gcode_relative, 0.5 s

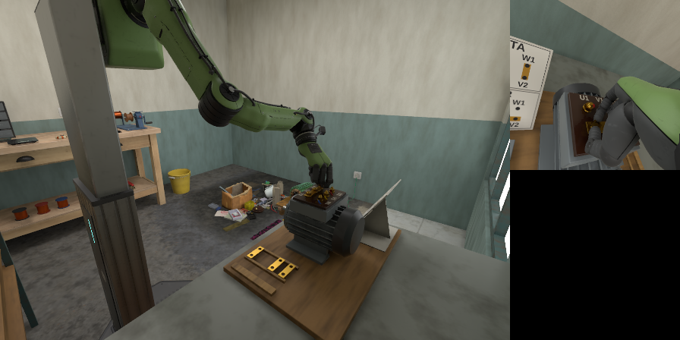R 335 -543 188, -1 -8 -100, -50 -87 7, 2, tips 17 34 106, 19 58 108, 7 45 63, -10 43 56. Base. Camera -271 -862 469, 68 66 -32, 70 -72 -1

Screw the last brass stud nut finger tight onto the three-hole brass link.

G91 G1 X1.7 Y1.0 Z-0.2 A-4.1 B-5.0 C-27.8 S0.0
